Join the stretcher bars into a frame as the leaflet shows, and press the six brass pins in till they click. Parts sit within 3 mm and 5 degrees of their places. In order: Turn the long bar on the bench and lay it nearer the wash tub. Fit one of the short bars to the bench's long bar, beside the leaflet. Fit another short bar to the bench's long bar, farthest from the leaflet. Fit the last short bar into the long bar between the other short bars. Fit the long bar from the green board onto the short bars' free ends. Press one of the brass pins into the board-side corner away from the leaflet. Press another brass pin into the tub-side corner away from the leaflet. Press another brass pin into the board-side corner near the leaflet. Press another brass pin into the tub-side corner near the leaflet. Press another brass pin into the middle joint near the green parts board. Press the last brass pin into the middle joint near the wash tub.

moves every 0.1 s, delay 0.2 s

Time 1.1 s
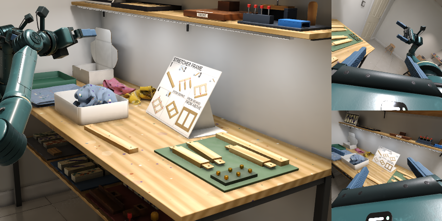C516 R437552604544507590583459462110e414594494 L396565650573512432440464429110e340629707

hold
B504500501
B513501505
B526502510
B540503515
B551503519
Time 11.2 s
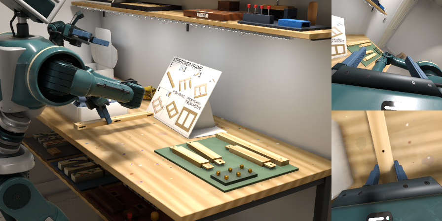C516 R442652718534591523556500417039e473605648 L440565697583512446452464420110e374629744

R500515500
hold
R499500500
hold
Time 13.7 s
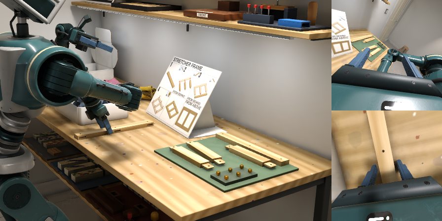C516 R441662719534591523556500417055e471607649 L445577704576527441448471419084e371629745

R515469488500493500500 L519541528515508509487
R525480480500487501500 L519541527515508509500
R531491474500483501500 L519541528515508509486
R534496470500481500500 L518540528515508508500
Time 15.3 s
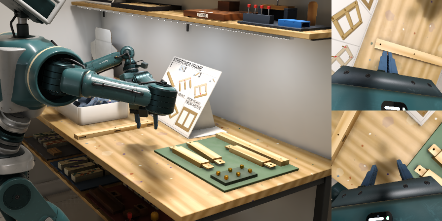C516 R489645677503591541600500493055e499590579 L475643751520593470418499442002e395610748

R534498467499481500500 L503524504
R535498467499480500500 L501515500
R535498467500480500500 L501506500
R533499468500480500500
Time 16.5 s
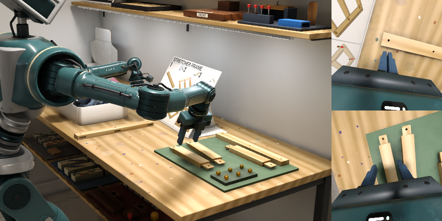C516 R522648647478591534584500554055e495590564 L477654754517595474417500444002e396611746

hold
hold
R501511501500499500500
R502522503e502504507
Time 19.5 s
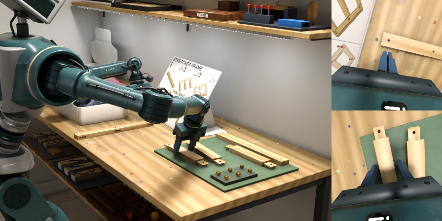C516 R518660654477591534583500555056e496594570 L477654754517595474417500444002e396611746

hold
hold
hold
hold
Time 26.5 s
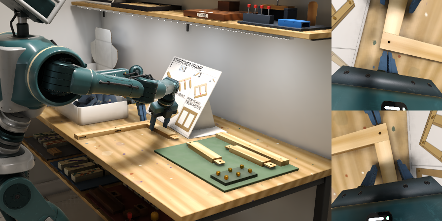C516 R494657728478591534584500555056e486597638 L478660751517595475416500446002e397614744

R519476470500502501500 L458496474
R525488459500502500500 L455498471e456521506
R528495454500502500500 L454500471
R527496453500502500500 L454500470
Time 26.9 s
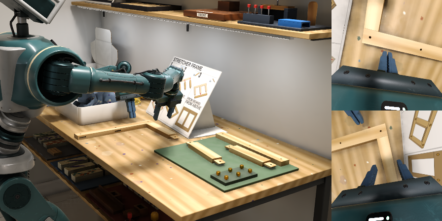C516 R501647717479591534585500553056e494592625 L462656742517595475416501445002e380621748

R527497454500502500500 L454500471
R527497453500502500500 L454500471
R528497453499502501500 L454500471
R528496454499502501500 L454499470
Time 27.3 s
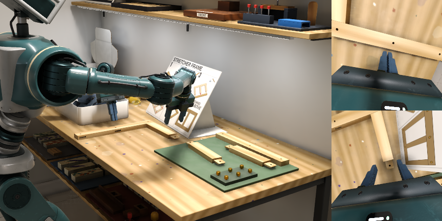C516 R513646697480591535586499550056e500591607 L444656730517595475416501445002e362625750

R528496454500502500500 L455499470e460500498
R527496453500502500500 L455500471
R527497453500502500500 L457500473
R527498455500502500500 L462500476
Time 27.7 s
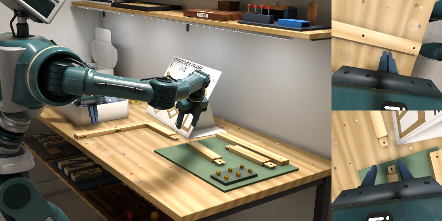C516 R524644678481591536588500548056e501590591 L425655718517595475416501445002e346624749

R525502459500502500500 L472500482
R520507466500502500500e498497482 L483500489
R512515479 L493500495
R506519492
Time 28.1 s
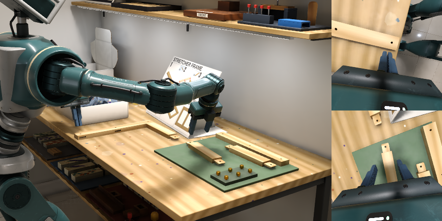C516 R535645661482591537589500545056e500590581 L413655710517595475416500445002e335620749

R501515498
R500506500
hold
hold
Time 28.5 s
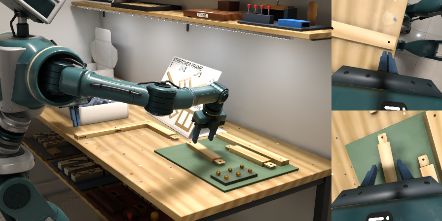C516 R536650659482591537589500545056e499591580 L412655709517595474416500446002e335620749

R501511501
R501521501499500500500
R500526501
R500521501
R500513500
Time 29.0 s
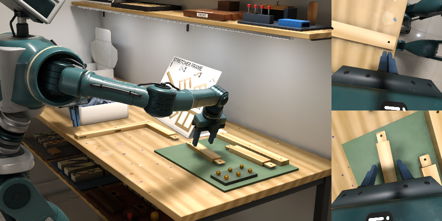C516 R536654659482591536589500545056e499593581 L412655709516595474416500446002e335620749

hold
hold
R500500500500500500466
hold
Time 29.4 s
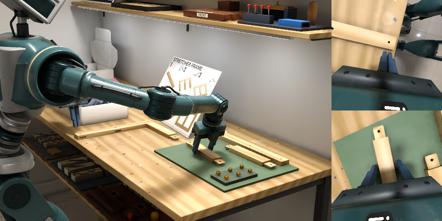C516 R536660660482592536589500545056e499595583 L412655709517595474416500446002e335620749

hold
hold
hold
hold
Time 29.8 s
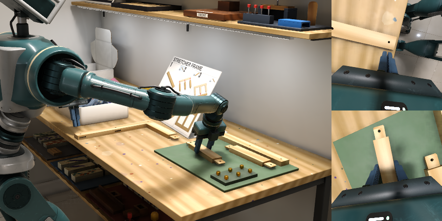C516 R536660660482592536589500545039e499595583 L412655709516595474416500446002e335620749

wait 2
R500486500
R497474500
R485469503500499500500 L499500500
R470476505
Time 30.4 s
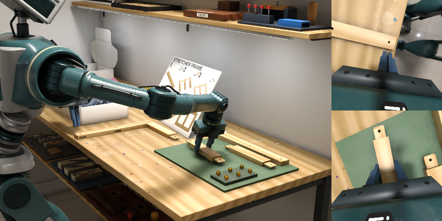C516 R536657660482592536589500545039e499595582 L412655709516595474416500446002e335620749

R457486508500498500500
R451496508
R448502509500498501500
R448502509500498501500
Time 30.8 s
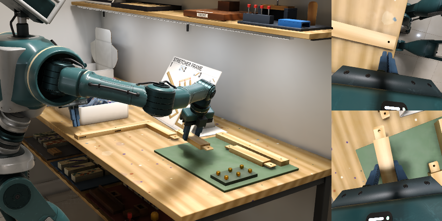C516 R523649662482592535589500546039e499591576 L412655709517595474416500446002e334620749

R447501509500498501500
R448501509500498500500
R448501509500498500500
R447501509500498500500e502499506
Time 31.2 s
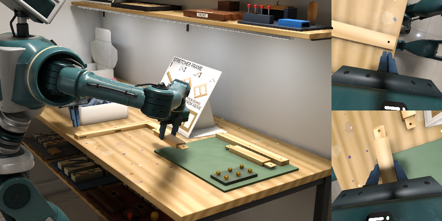C516 R498649665481592535587500549039e497591572 L412655709516595474416500446002e334620749

R447501509500498501500
R448501509500498501500
R447502509500498501500
R447502509500498500500
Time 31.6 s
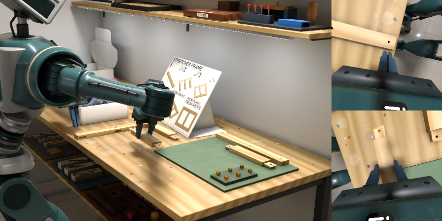C516 R479650669479592535586500551039e498591574 L412655709516595474416500446002e335620749

R447501509500497500500
R448501509
R448502509500498500500
R449504508500498500500
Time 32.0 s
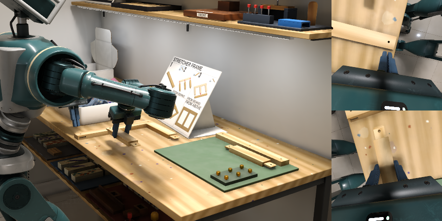C516 R454651672478592534584500554039e499596586 L412655709516595474416500446002e335620749

R457508507
R467514505500499501500
R482519503
R494521501
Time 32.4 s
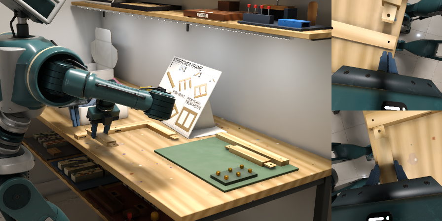C516 R436654675477592533583500555039e498602600 L412655709516595474416500446002e335620749

R500515500
hold
hold
hold
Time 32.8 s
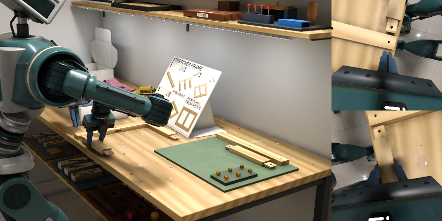C516 R435660675477591533583501556039e497606600 L412655709517595474416500446002e335620749

R499503499500501499500 L501510499
R497506499 L502519498499501500500
R496507501500501500500 L502522498
R497505503e499501504 L502517498
R499503502 L501510498
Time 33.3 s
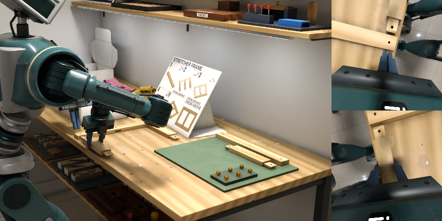C516 R434661675478592534584500555039e496608601 L413660709516595473416499446002e334622747

hold
hold
hold
hold
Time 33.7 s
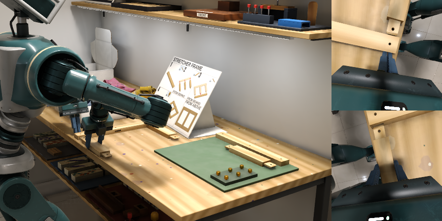C516 R433662676478591534584500554039e496607601 L413664708516595473416499446002e334623747

hold
R500502501
R499501503
R497502505
R497502505
R497501505
R497502505
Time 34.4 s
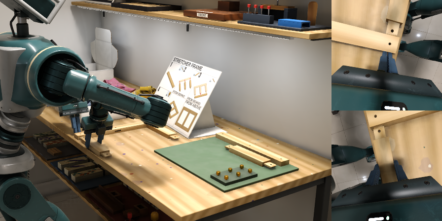C516 R433662677478591534584500554039e496608603 L413664708516595473416499446002e334623747

R496501505
R496501505
R496501506
R497501505
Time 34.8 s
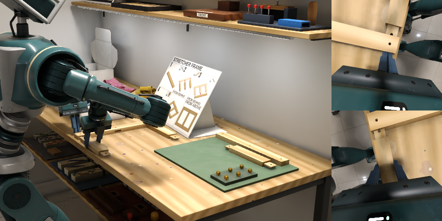C516 R431662679478591534584500554039e495608606 L413664708516595473416499446002e334623747

R497501505
R497502505
R497501505
R497501505 L501500498
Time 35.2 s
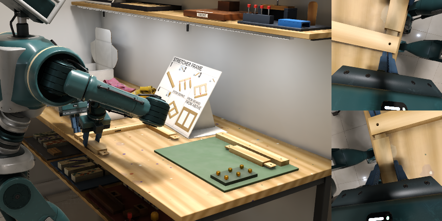C516 R430662682478591534584500554039e494609608 L413663708516595473416499446002e334623747

R497501505 L502500497
R496501505 L503500496
R497501504 L502500497
hold
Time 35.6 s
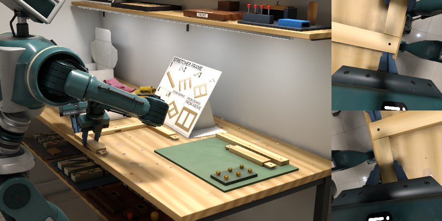C516 R429662683478592534584500554039e493609611 L413664708516595474416500446002e335624746

hold
R498502502500501500517 L501500498
R499502501 L500500500
L498500502
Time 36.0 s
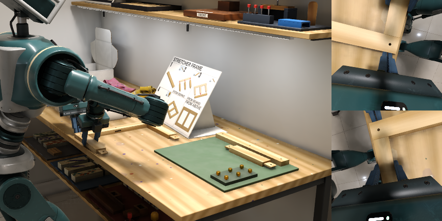C516 R429662683478592533584500555039e493609611 L413664708516595475416499446002e335624746

R500498500 L498498503
R500488500 L498489502
R500477500 L500478501
R500468500 L500469500
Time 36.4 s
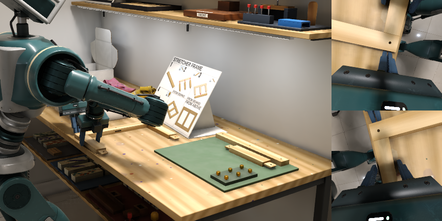C516 R428662684478592534584500554056e493610611 L413663709516595473416499446002e334623747

R500465500 L500466500
R500469500e505481505 L500469500e512497506
R500477501e504485505 L500477500
R500487501e502492503 L500488499
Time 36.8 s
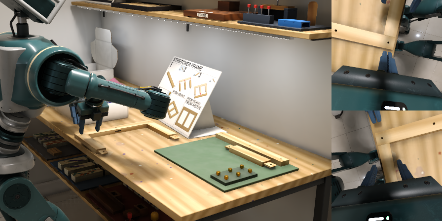C516 R429648683479592534584500554056e495602614 L413649709516595474416500446002e337620750

Re501497501 L500496500
hold
hold
B500499503
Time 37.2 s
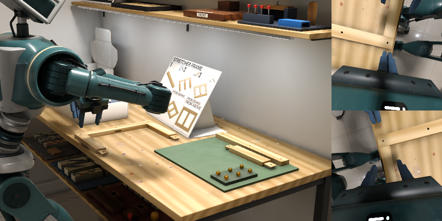C516 R429645684479592534584500554056e496600615 L413646709516595474416500446002e339619751

B500498513
B499495528
B499492544
R499500499 B498489556
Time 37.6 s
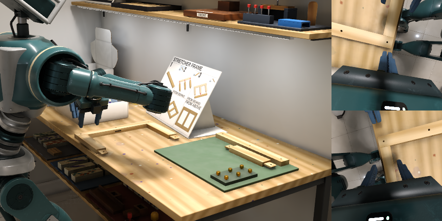C516 R427645685477592533582500557056e497600618 L410646709517595474418499443002e335619748

B498488565
B498487572
B499486576
B499486576
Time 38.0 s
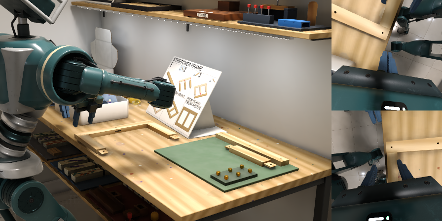C516 R419645688472592528571500571056e500600635 L399646709522595478429500429002e317619734

B499486572
B498488565
R500500500500500501500 B498490555
B499492543
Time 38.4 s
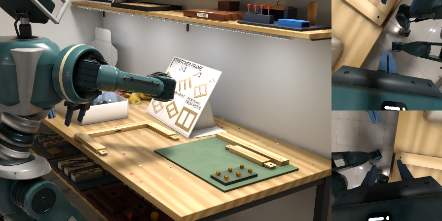C516 R411645690467592522556500583056e501600651 L387646707526595482444500417002e304619719

B500494529
B500497514
hold
hold
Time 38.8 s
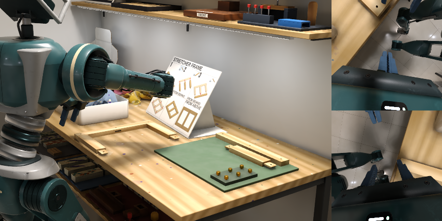C516 R406645690464591518546501589056e500600663 L380646704527595485453500412002e295619705

hold
hold
R512500502500501500500 L513500509501502499500
R526500505500502500500 L527500518503503497500
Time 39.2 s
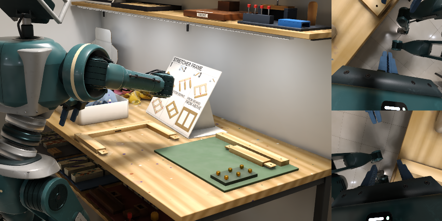C516 R406645690464591518546501589056e499600663 L380646704527595485453499412002e295619704

R542500508500503500500 L539499526504505496500
R551499509500504500500 L544499530505506496500
R555499510500504500500 L542499530507510498500
R556499510500504500500 L538500526509513501500
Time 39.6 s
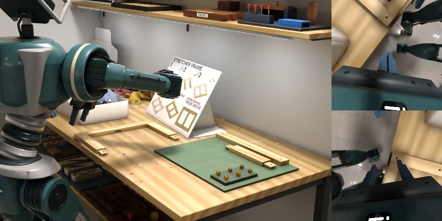C516 R421644693465591520550501587056e510598652 L394646714531594488448506415002e310625711

R556500509500504500500 L541500521507515502500e545493523
R556499507500504500500 L547501517504515503500e549487524
R556500504500504500500 L551502515500514503500
R556499500500504500500 L553502512496512503500
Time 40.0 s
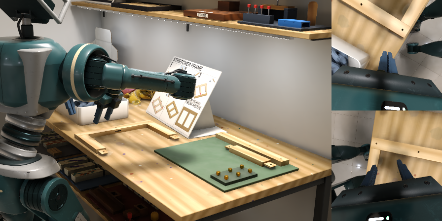C516 R444644697466591522555501584056e519594634 L412646723526596490431511428002e329622721

R556500496500505499500 L555502510494511502500
R556500493500505499500 L554502510494511502500
R555500490500505500500e505488461 L548506509495510502500
R555499487500505500500 L540510507496507501500
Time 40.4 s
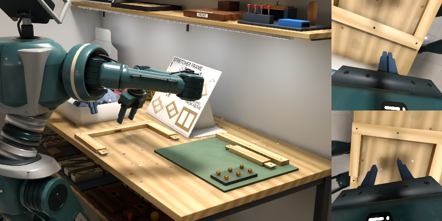C516 R465644696467591524559500580056e523591622 L431647728520596481421504439002e347619724

R554499484500505500500 L525517504497504500500
R552499481500505500500 L511521503
R551500479500505500500 L502517501
R551499477500504499500
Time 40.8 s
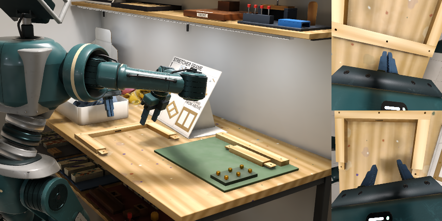C516 R487644691469591526565501576056e524587606 L445652730516595474415499447002e366614723

R552499476500504499500
R551500476500504500500
R550500476500505500500
R551499476500505500500
